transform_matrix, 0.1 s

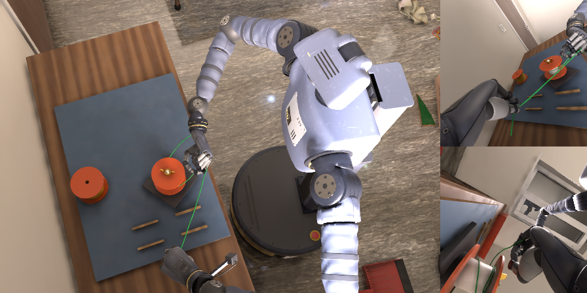R 440 30 923, 69 70 -18, -70 71 4, 0, tips 17 41 106, 20 50 108, 6 45 63, -10 43 56, -22 42 51. L 511 302 1005, 20 -24 -95, -61 73 -31, 0, tips 16 -44 125, 24 -51 126, 7 -48 126, -10 -43 56, -22 -42 51. Base. Camera 429 506 2355, -7 -36 -93, -99 15 1
right matrix: -0.156 -0.702 0.695 0.440 -0.099 0.711 0.696 0.030 -0.983 0.040 -0.180 0.923; gripper: 0.000; thumb: 0.017 0.041 0.106; index: 0.020 0.050 0.108; middle: 0.006 0.045 0.063; ring: -0.010 0.043 0.056; little: -0.022 0.042 0.051
left matrix: -0.767 -0.611 0.197 0.511 -0.642 0.728 -0.239 0.302 0.003 -0.310 -0.951 1.005; gripper: 0.000; thumb: 0.016 -0.044 0.125; index: 0.024 -0.051 0.126; middle: 0.007 -0.048 0.126; ring: -0.010 -0.043 0.056; little: -0.022 -0.042 0.051
base: 0.000 0.000 0.000

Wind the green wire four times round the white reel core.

right matrix: -0.155 -0.704 0.693 0.440 -0.098 0.709 0.699 0.030 -0.983 0.040 -0.179 0.923; thumb: 0.020 0.060 0.093; index: 0.023 0.032 0.093; middle: 0.006 0.045 0.064; ring: -0.011 0.042 0.056
left matrix: -0.767 -0.611 0.197 0.513 -0.641 0.729 -0.239 0.305 0.003 -0.310 -0.951 1.006; thumb: 0.018 -0.069 0.115; index: 0.020 -0.038 0.121; middle: 0.004 -0.036 0.119; little: -0.021 -0.041 0.051
